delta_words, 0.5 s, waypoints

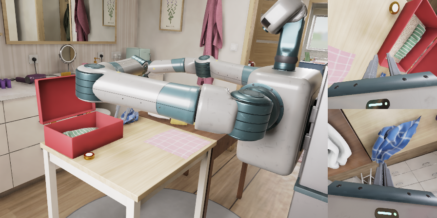R -168 447 1514, -33 91 24, -87 -19 -46, 2. L -171 392 1111, -28 94 21, -96 -27 -9, 30. Base. Camera 534, 2 30 95, 100 -7 0

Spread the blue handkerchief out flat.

R right 5 up 4 away 5 tipnear 1 cw 2 close 2 L right 0 B500500500
